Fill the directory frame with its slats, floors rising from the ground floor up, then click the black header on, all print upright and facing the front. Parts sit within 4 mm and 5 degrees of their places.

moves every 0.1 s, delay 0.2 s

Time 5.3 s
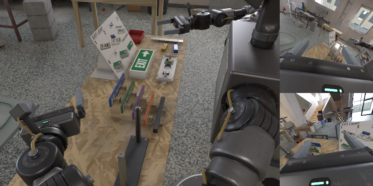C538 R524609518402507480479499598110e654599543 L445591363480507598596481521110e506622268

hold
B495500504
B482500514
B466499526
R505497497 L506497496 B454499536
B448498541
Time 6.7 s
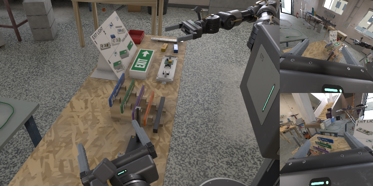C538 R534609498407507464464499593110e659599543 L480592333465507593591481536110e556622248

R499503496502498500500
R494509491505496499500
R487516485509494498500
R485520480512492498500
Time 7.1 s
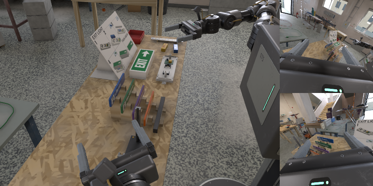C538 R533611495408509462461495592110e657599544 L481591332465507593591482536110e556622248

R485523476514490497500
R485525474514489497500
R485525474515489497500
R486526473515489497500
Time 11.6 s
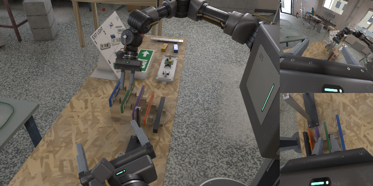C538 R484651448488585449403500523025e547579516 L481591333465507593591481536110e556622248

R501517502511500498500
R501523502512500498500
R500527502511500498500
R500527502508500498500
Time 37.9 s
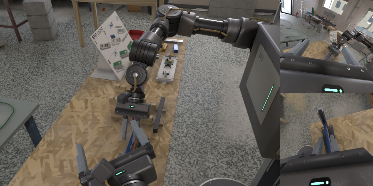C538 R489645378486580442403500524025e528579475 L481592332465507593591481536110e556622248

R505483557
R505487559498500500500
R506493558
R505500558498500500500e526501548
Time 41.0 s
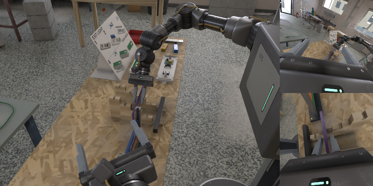C538 R496671449485577438403500524025e556598527 L481592332465507593591481536110e556622248

hold
hold
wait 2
R500491499
R500481498e500486501
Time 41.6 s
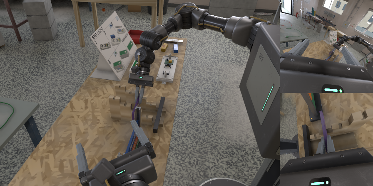C538 R496671449485577438403500524007e556598527 L481592332465507593591481536110e556622248

R499468493
R500460487
R499452482
R499449479
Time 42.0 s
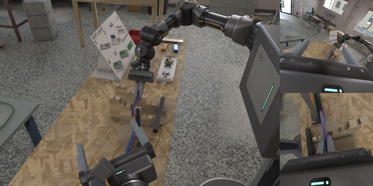C538 R496660446484577438403500524007e556591527 L481591333465507593591481536110e556622248

R498451473
R498456466
R496463458
R496470452e479479470
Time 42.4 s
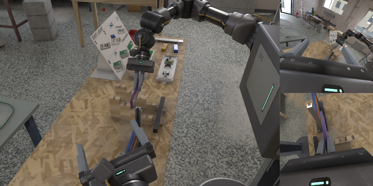C538 R495641436485577438403500524007e552582522 L481591333465507593591482536110e556622248

R496478448
R496484446
R495488444
R496491444
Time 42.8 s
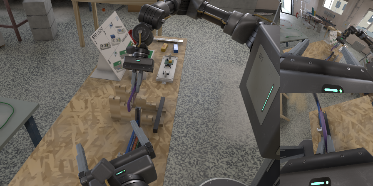C538 R493631414485577438403500524007e543575509 L481592332465507593591481536110e556622248

R495494444
R496497444
R496501446
R497505452
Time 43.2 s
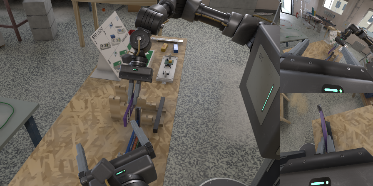C538 R491630392485577438403500524007e534573492 L481592332465507593591481536110e556622248

R497506464
R498505476
R500502489
hold
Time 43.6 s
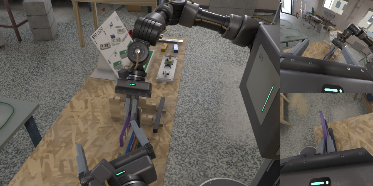C538 R490632379485577438403500524007e529574478 L481592332465507593591481536110e556622248

R500500501
R500500501
hold
hold
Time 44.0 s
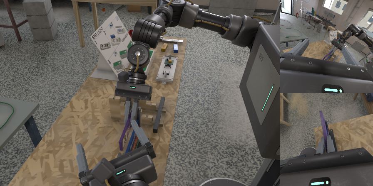C538 R490632378485577438403500524007e529575477 L481592332465507593591481536110e556622248

R500505501
R500510501
R500513501
R500513501
R500517501
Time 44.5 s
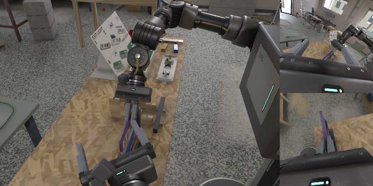C538 R490636378485577438403500524007e529577477 L481592332465507593591481536110e556622248

R500522500
R500526500e498512500
R501527500e498514500
R501522501
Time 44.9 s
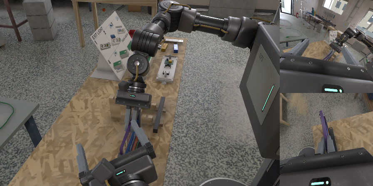C538 R489643378485577438403500524007e528582477 L481592332465507593591481536110e556622248

R501515500
R500507500
R500502500
hold
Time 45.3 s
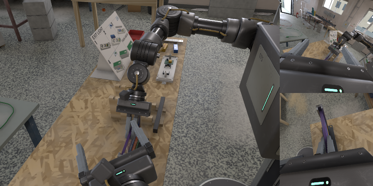C538 R490650378485577438403500524007e527585477 L481592332465507593591481536110e556622248

hold
hold
R500500500
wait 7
R500500500500500500518
hold
hold
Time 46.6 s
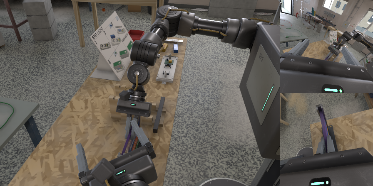C538 R490650378485577438403500524007e527585477 L481592332465507593591481536110e556622248

hold
R500498500
R500490501
R501479502
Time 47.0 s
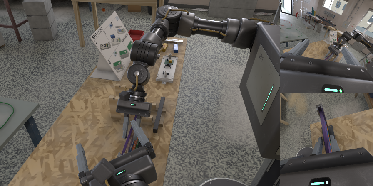C538 R490650378485577438403500524025e527585477 L481592332465507593591481536110e556622248

R503466506
R507462514500500500505
R514470531
R521484546500499500508
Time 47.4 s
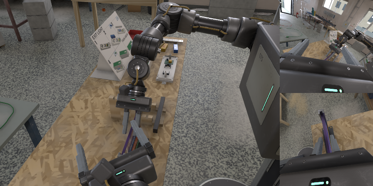C538 R491639380484577438403500524025e529578480 L481592332465507593591481536110e556622248

R525495555
R526500557500500500503
R526505556
R525511553500500499503e529506550
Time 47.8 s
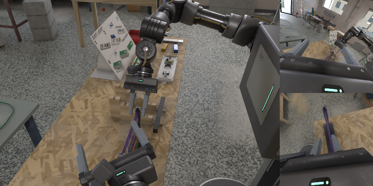C538 R498634397484576437403499524036e537576500 L481592333465507593591481536110e556622248

R524519552500499499500
R523526550
R522534547
R520539543
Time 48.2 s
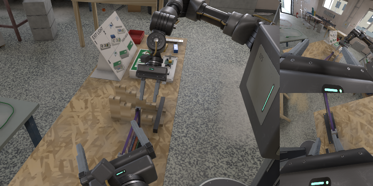C538 R508639417484576437403500524039e549581519 L481592332465507593591481536110e556622248

R518543539
R517546536501500500505
R514545531e523526520
R513543527e521523516
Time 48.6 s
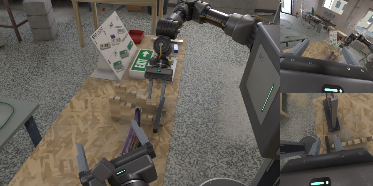C538 R516655434485576437403500524039e560592531 L481592332465507593591481536110e556622248

R509534521500500499497e516516511
R506523514
R503511506500500500500
hold
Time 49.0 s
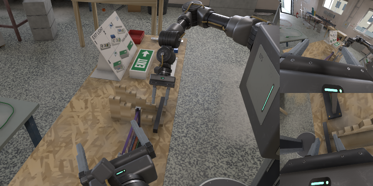C538 R521670444485577437403500524041e567599536 L481591333465507593591482536110e556621248

hold
hold
hold
R500508500
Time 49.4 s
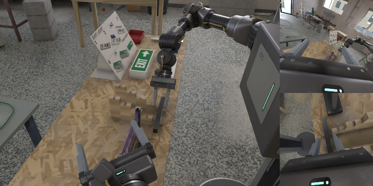C538 R521672444485577438403500524041e567600536 L481592332465507593591481536110e556621248

R500517500
R500527500
R499530500
R500528500
R500521500
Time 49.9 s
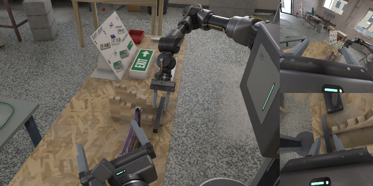C538 R521679444485577438403500523041e567605535 L481592332465507593591481536110e556621248

R500511500
hold
hold
R500500500500500500460
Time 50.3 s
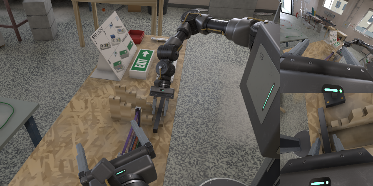C538 R521686444485577438403500524041e566609534 L481592332465507593591481536110e556621248

hold
hold
hold
hold
hold
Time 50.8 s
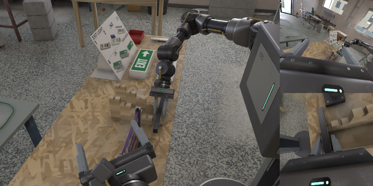C538 R521686444485577438403500523019e566609534 L481592332465507593591481536110e556621248

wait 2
R500491500
R500482499
R498469495
R496460491e495475500
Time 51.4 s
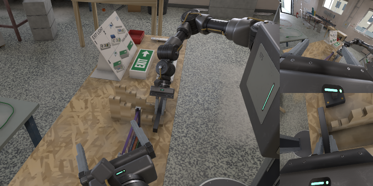C538 R521683444485577438403500524019e566607534 L481592333465507593591481536110e556621248

R495451488e491470497
R494447486e490467496
R492446484e489468491
R491447481e487468489
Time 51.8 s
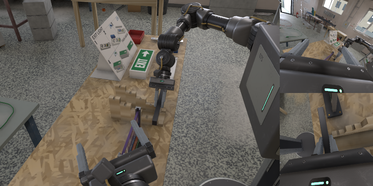C538 R519666440485577438403500524019e564597534 L481592332465507593591481536110e555622248

R489452475e482470483
R486456469
R483463463
R481470458
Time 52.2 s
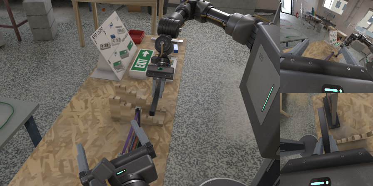C538 R515646431485577438403500524019e557584527 L481591333465507593591482536110e556622248

R479477454
R478482452
R477487451e471489455
R477489450e474489454
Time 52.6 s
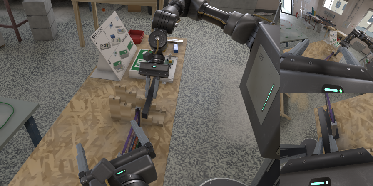C538 R505636411486577438403501523019e545578513 L481592332465507593591481536110e556622248

R477492450
R477494450
R478496453
R480498457
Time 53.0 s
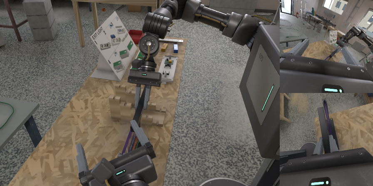C538 R496633392485577438403500523019e534575494 L481592332465507593591481536110e556622248

R485500467
R490501478
R495501490
hold
